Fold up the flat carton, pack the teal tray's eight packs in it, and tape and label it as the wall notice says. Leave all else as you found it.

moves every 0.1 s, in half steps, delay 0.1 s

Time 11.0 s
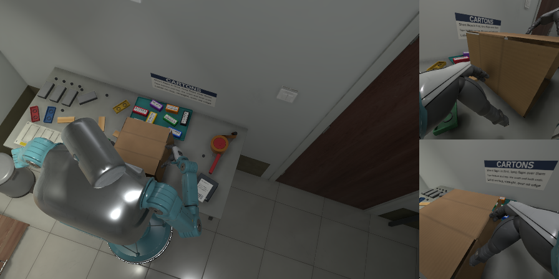C566 R468892396433574502517512598096t515488623i521607624m504606626e501849299 L388922409566565463445509417096t515512623i522395624m504394625e317839372

L510466507482482471500
L511474506483482472500
L514482505483482472500
L518488503482482471500
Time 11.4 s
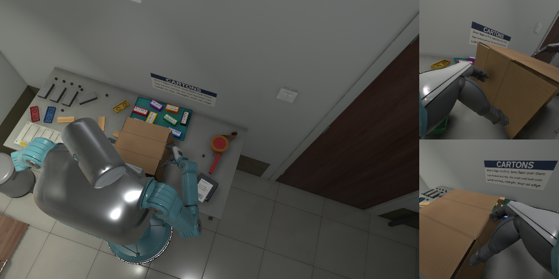C566 R468892396433574503517512598096t515488623i521606624m504606626e501849299 L390915411581548465457508410096t515512623i522394624m504394625e318840370

L522492504482482471500
Ri498497501 L525496504482482471500
L528500503483482472500
L522500501486486479500
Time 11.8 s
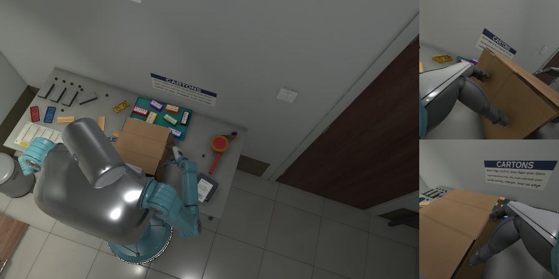C566 R468892396433574503517512598096t515488623i521606624m504606626e501849299 L396912412594522473472503404096t515512623i522394624m504394625e328847367

Ri499497501 L511500498
L506500499i499501501
L504500501500500500500
Ri501498501 Li499500500
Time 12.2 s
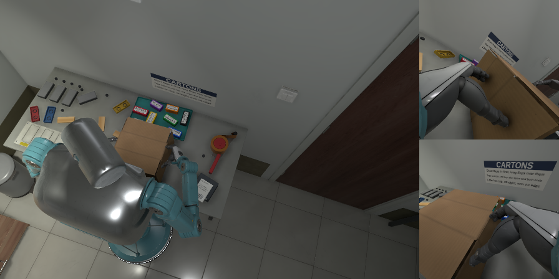C566 R468892396433574503517511598096t515488623i520605624m504606626e501849299 L398911412596514477477500403096t514513622i521394624m504394625e330848366

hold
Lt502498501
hold
Li501497499
hold
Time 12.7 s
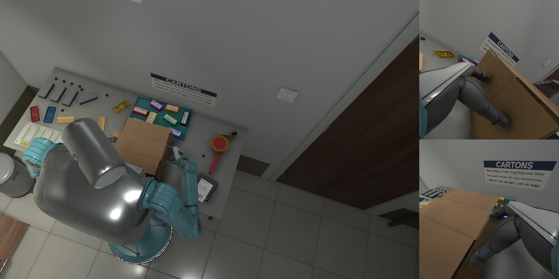C566 R468892396433574503517511598096t515488623i521605624m504606626e501849299 L398911412596514478477500403096t514513622i520397625m504393625e330848366

Lt502497500i501496499
Ri501498500
R498504499499500504500 L503500500500502500500t503497500
R502506494505504516500i501499500 L499500504500504500500t503497501
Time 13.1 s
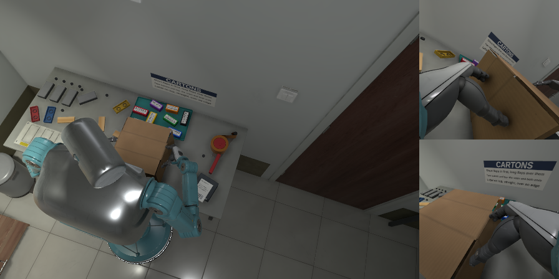C566 R468892396433574503517511598096t515488623i521604625m504606626e501849299 L398912412596514477477500403096t515512622i521393624m504393625e330848366

R507510490511506528500 L498500509500506500500t502496501
R510514490513508535500i501502499e492498481 Li500501500
R512518491513510535500i500504499 L499500502
R506526492513510535500 Lt499502500
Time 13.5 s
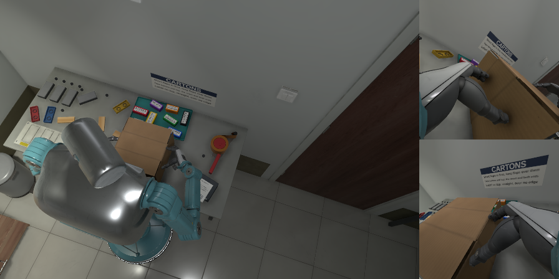C566 R469893395419558512520507598096t515488623i522602626m504606626e501848296 L398911413596514475474500403096t517508623i521394624m504393625e331848369

R504534495513508535500i499505498 Lt498504500
R500548497515508536500
R498560496516508535500i499503499
R495562496515508534500
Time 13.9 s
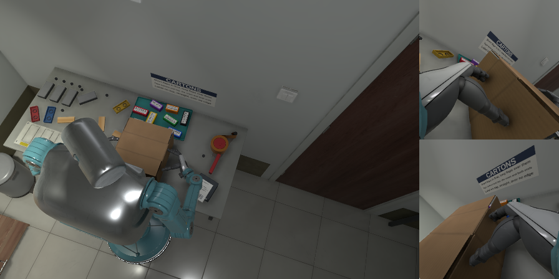C566 R470901394408533523525503597096t515488623i521604625m504606626e493852298 L398911413596514475474500403096t515512623i521394624m504393625e331848369

R494558495513508530500i500504498
R490538497508508519500 L506500499500496500500
R487516500502508507500i500501500 L510500497500492500500
R486506499500510500500 L512500494500490500500
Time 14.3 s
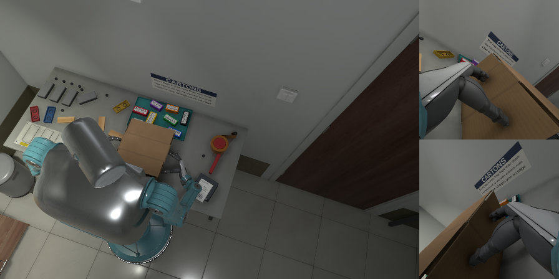C566 R468909394406513531531499595096t515487623i521606624m504606626e486855312 L398912414596514477476500403096t515512623i521394624m504393625e330848368

R483504499498510499500 L516500492500490500500
R482504501498510499500 L519500492500490500500m501501500
R480502503498510499500i500498501 L520500493500490497500t501500500
Rt500501501 L519500492500494497500
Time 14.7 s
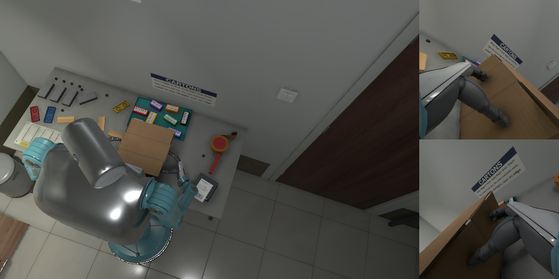C566 R467909394409513539540499592096t515487623i521609623m504606626e480855309 L399912413598514485485500401096t514513623i521394624m504393625e330848363

R486502502498502499500i500497501 Lm500502501
R486502502i500496502 Lt502499501
Rt500502501i500496502
Rt500503501i500495502
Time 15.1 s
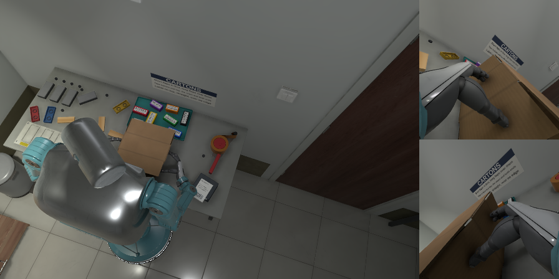C566 R467909394410514540541500591096t515487622i521609623m504606626e480855308 L399912413598515486486500401096t514513623i521394624m504393625e330848362

R486492499497502500500 L520488493498496499500t502498501
R486462495492510501500i500495502e485494434 L528458489493492502500t503498501
R488432489486516502500i501495502 L534428485488488503500m501502501
R486422489479518504500t503503502 L529420485481488505500
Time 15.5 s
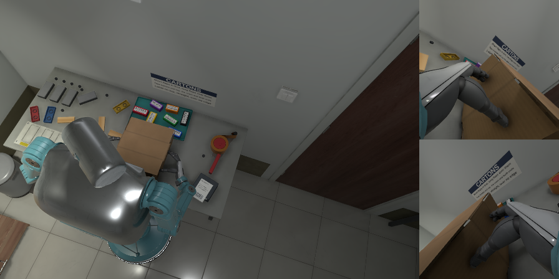C566 R467902393412515545546505588096t513487622i521607624m504606626e479854297 L402904412598516490491495401096t514511623i521394624m503393625e323845356

R481430495471518508500i501495502 L524426488472488507500
R480444503471514508500t504503501 L519442495472490507500t504501500m502504501
R484460505478510506500t504503501i500495502 L517458498478492506500
R485468504484508505500 L515468496482494507500i500501501
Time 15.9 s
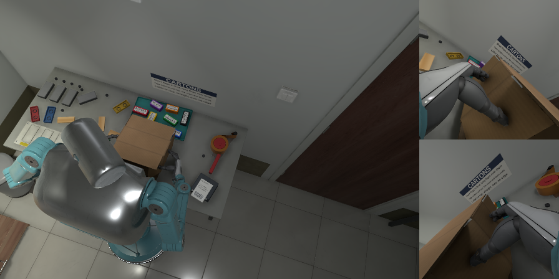C566 R466891393416522550555524580096t514488623i522607624m504607626e487848283 L404893411598521494499477403096t515512623i521393624m504391625e313838351

R483470502484506505500e554482491 L514472498484496505500m501506501
R481464505482506507500t503502501e497496490 L514470498481496505500m501506501
R480460510477508507500i500495502 L514464501476494509500t502500500m501507501
R483462509470510507500 L517460501472494511500i500503501
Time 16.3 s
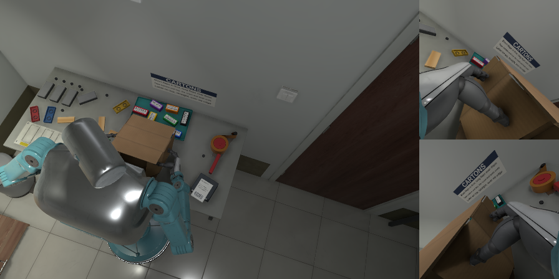C566 R465886394418525551557535575096t515489623i521606624m504607626e493846282 L405888412596526495505465406096t516512623i521392623m504390625e310835352

R487468510465510506500e422516514 L519462502469494511500m501509501
R489470514464508508500t503501501m500499500e467514527 L521466506466494512500i500504501e488488549
R492472517463508509500t503500500e502516537 L520470507465496513500m501509501e492490560
R491476518461508508500i500493502e518516546 L520474507464496515500t501499500i500504501m501509501e501494561
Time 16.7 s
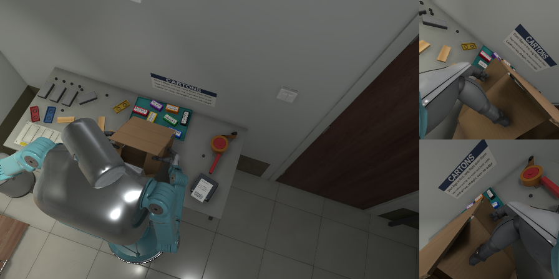C566 R464880395419534549559555559096t516488623i521607624m504607625e479849284 L406881414594535493514445418096t516513623i521393624m504392625e306832358

R491480518462506507500e516518558 L520480507464496515500
R491484521462506507500t502502501e526516565 L518486509466496515500m501508502
R491492521462506507500i500492503m501498500e531514571 L517492511466498515500t501499501m501508502
R494498521462504507500e523510575 L520496510465498516500i500505501
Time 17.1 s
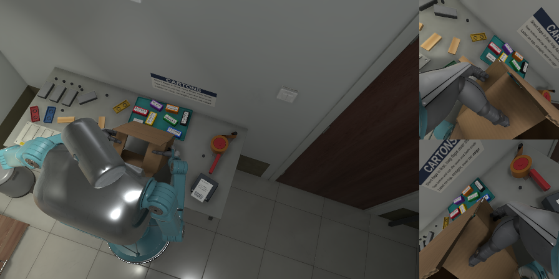C566 R465877399420543542558572538096t516487623i521608623m504607625e484853295 L408878416589543487525429435096t516513622i521394624m504393625e307831370

R494504521462502507500t502503501i500491503e514508578 L519502512465498516500t501498501i500506502
R491510521462502507500i500491503m500498500e526502578 L517510511464498515500i500508502
R491516521462502507500t501503501i500491503e532496574 L517516511464498515500i500510503
R495522519461502508500i500490503e518494572 L520520510464500515500t501497500
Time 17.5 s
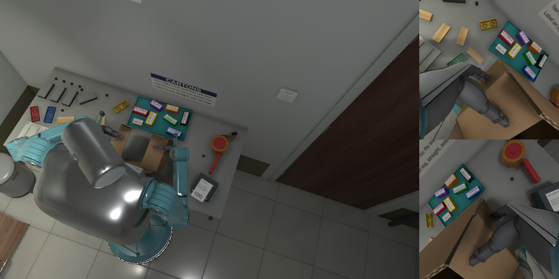C566 R465880402418550529555583512096t516488623i521607624m504607625e491854314 L409881419583550475537417458096t515513623i521396624m504395626e316834383

R494530518463502509500e515492569 L520526510464500515500i500510503
R491540518462502507500i500490503e519488567 L518536509465500516500t501497501i500510502
R491550518462500507500e522484567 L518548509465500516500t502496501i500511502m501505501
R492556517468500503500i500489503e518482562 L520552507471500515500t502495502
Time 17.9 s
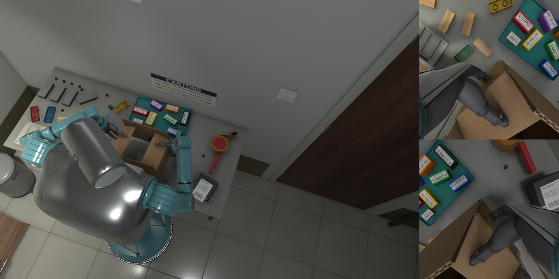C566 R465887405416551517550586491096t515488623i522607624m504606625e494852325 L410887421577552464547415477096t515513622i521397625m505396626e324836389

R493548510481500495500e508488539 L517544501485500514500i500512503m500503501
R492536504490500487500 L514534495499502514500t502495501m500503500
R490528500493500477500i499489503m499499501 L510526493507502520500m500502500
R492520501493500470500 L510518497511502528500t502495501m500501500
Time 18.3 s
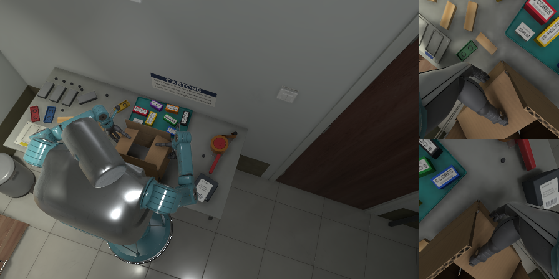C566 R465896406418557509554581478096t515488623i522605624m504605625e496849334 L412896422571558459557419484096t514510623i521400626m505398626e333839394

R489518504491500466500t503502500m500501500e501490531 L512518497512500534500t504495501m499496499
R492506504491500468500i499495501e521480536 L510504497510500530500t504497501
R512464497497502488500i499498500e540480513 L490462503503500510500t505499500i499503500m499496499
R536424489504502508500i499500500e550484488 L469422511496500492500i499501500m500498500
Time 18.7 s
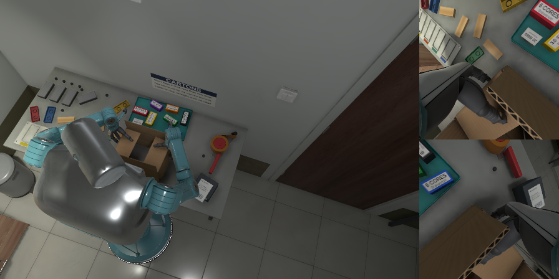C566 R465898406432573504570567475096t515488623i521598626m504606625e497847339 L412898421558573464571433479092t515508623i521407627m504395625e340840396

R546404485506502515500t502502501i500505499e566478480 L455404516495500486500i500494499
R544414485505502514500t501502501i501507498e571470486 L459414514495500486500t500502500i501488497
R526450492t499499500i501506498e548476493 L476450509497500490500t498504500i501488497
R510484497500500503500t498498500 Lt497504500
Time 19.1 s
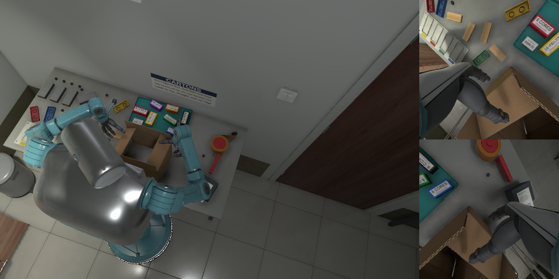C566 R473880403426566508563574476096t517490623i521602625m504606625e510842337 L404880424564567462565426481096t518509623i521400626m504394625e330834398

R500498500i500502500 Li500496499
Ri500501500 L500500500
hold
hold
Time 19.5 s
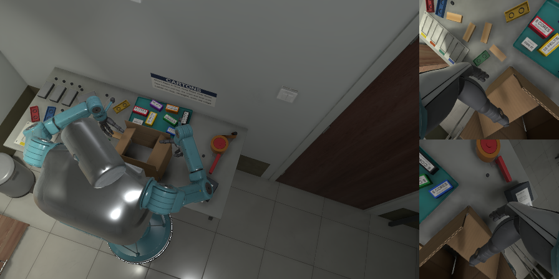C566 R473879403425566508563574476096t515488623i521605624m504606625e512841336 L404879424565566462564426481096t515512623i521394624m504394625e328833398

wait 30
R500456500e526478512 L500456500
R500420500e546458525 L500420500e493474525
R502438501e537464521 L500438500e495476524
R500478500 L500478500
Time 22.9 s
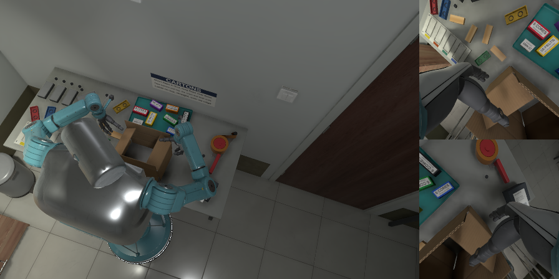C566 R473871403425566508563574476096t515488623i521606624m504606625e517837339 L404871424565566462564426481096t515512623i521394624m504394625e328831401

hold
L498500499
hold
B496501498
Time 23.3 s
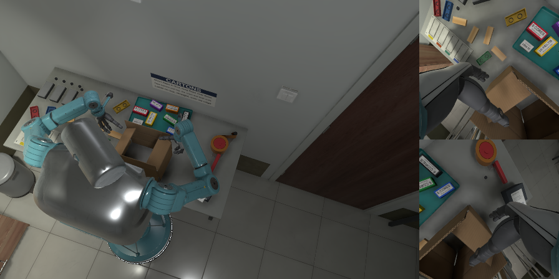C566 R473868403425566508563574476096t515488623i521606624m504606625e519835340 L404868424565566462564426481096t515512623i521394624m504394625e327829402

B485504490
B471509480
L496498492500500500500 B460512473
B457513471
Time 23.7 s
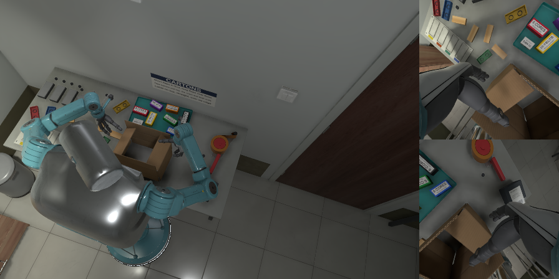C566 R472868397425566510562574474096t515488623i521606624m504606625e515835332 L403868420563566459564426479096t515512623i521394624m504394625e325829399

B464511475
B477507484
hold
L505502508
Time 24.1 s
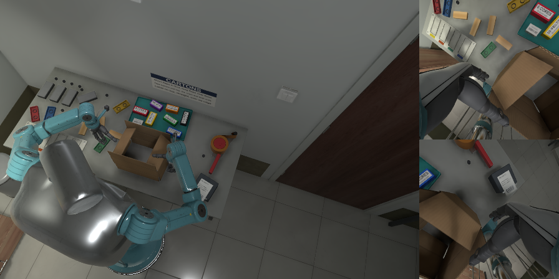C566 R466868378427566516560574470096t515488623i521606624m504606625e505835311 L399867406560566455562426474096t515512623i521394624m504394625e321829393

hold
hold
hold
hold
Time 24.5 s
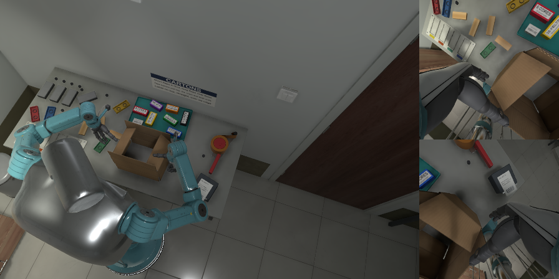C566 R467868380426566515560574470096t515488623i521606624m504606625e505835312 L400868408560566455562426475096t515512623i521394624m504394625e321829393

R502500501
hold
hold
hold
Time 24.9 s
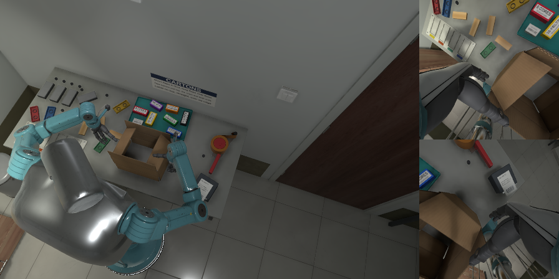C566 R467868379426566515560574470096t515488623i521606624m504606625e505835312 L400868408560566455562426475096t515512623i521394624m504394625e321829393

hold
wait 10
Lt500501500i500499500
Lt500507497i500492496m500495497
Lt498514492i500485491m500488493
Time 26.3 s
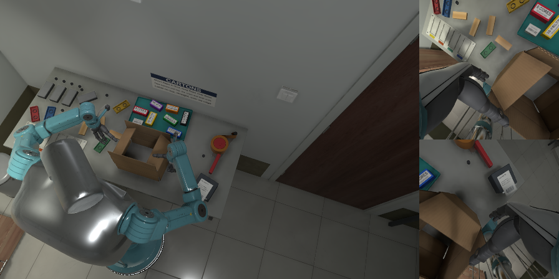C566 R467868379426566515560574470096t515488623i521606624m504606625e505835312 L399868407560566455562426475096t515514622i521393624m504393625e321829393

Lt501519487i500480486m500482488
Lt502518487i500481486m500482487
Lt502511490i500489489m500488490
Lt499505495m500493494
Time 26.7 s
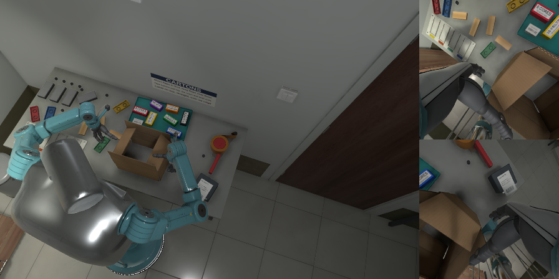C566 R467868379426566515560574470096t515488623i521606624m504606625e505835312 L399868407560566455562426475096t516533610i521374611m504375612e321829393

Lt498502498i500498497
Lt499501499
hold
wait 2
Re513488501
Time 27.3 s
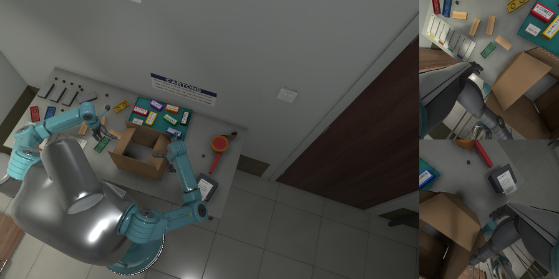C566 R467868379426566515560574470096t515488623i521606624m504606625e505835312 L399868407560566455562426475096t515536606i521370607m504370608e321829393

Re535466505
Re546450505
Re547446507
Re543444510
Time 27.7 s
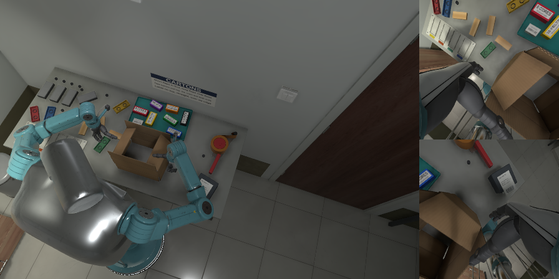C566 R466868379427566515560574470096t515488623i521606624m504606625e511829312 L399868407560566455562426475096t515536606i521370607m504370608e321829393

Re538444511
Re532442513
Re528442515
Re523444516
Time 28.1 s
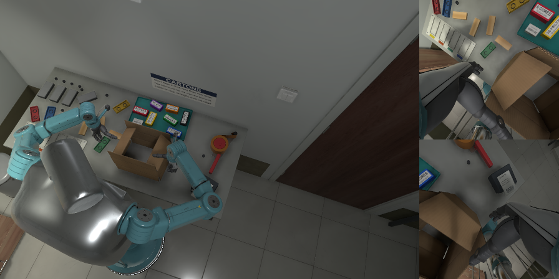C566 R466868379426566515560574470096t515488623i521606624m504606625e519817315 L399868407560566455562426475096t515536606i521370607m504370608e321829393

Re520442517
Re516442519
Re514442520
Re508444521
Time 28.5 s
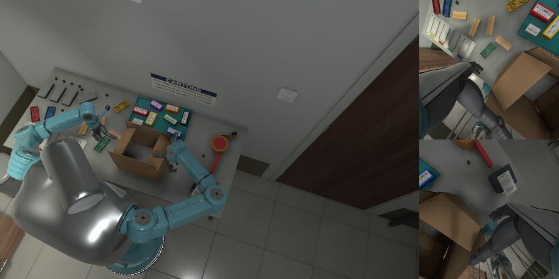C566 R466868379426566515560574470096t515488623i521606624m504606625e523805318 L399868407560566455562426475096t515536606i521370607m504370608e321829393

R502494501501496498500t500508501i500492501m500496500e505448519 L500496500503504499500
R499482502507482497500t500514501i500486501m500490500e503458514 L502484501509516496500
R497470501509468496500t500515501i500485501m500488500 L503472502516528493500e490476520
R497464501510464495500t500513500i500488500m500488500 L503468502519534493500e487468525
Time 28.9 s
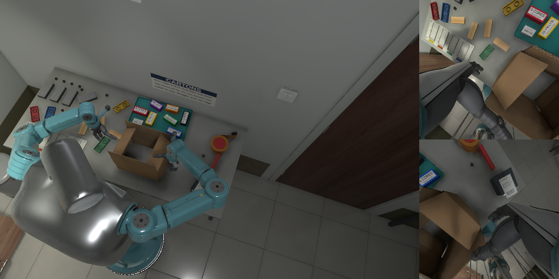C566 R466866379426567511563574477084t516498624i521595625m504600625e525794322 L400866407558567453559426467096t515536606i521370607m504370608e321828393

R496464502513464494500t500512500i500488500m500488500 L505468503519534493500e493472519
R492468502513464494500t500513500i500488500m500488500 L508470502519534493500
R489472498512462496500t500506500i500495500m500488500 L511474502519534493500
R488474497510462495500t500504500i500495500m500494500 L512476503519532493500
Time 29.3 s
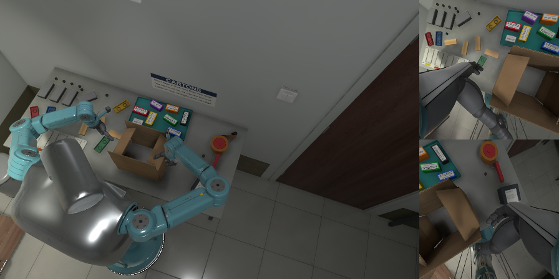C566 R465859379428569497569572502054t515513624i521580625m504585625e525790323 L401859408549571449543430443096t515536606i521370607m504370608e319823397

R485476498511464493500t500503500m500495500 L514478504519532493500
R482478499513464494500m500499500 L516478505519532493500
R479480496512464496500t500499500 L516480505519534493500
R477482495512464496500t500502500i500498500m500499500 L518482504519534493500
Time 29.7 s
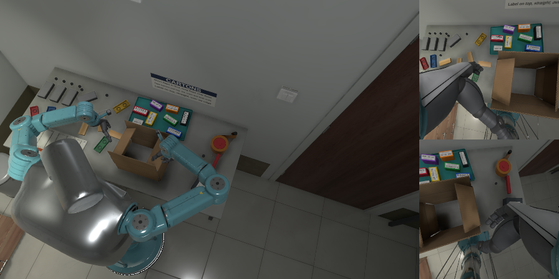C566 R462853378434574483568567530047t516516624i521577625m504579625e525787325 L404854409539576449521438424096t515536606i521370607m504370608e320821400

R475484494513464494500t500510498i500493499m500496499 L520486505519532493500
R475486494513464494500t499500500i500500499m499500500 L523488505519532493500
R472490492510464495500t500499500i500502500m500499500e492484516 L526488507519534493500
R468494490510462495500e492488516 L527492505519534493500
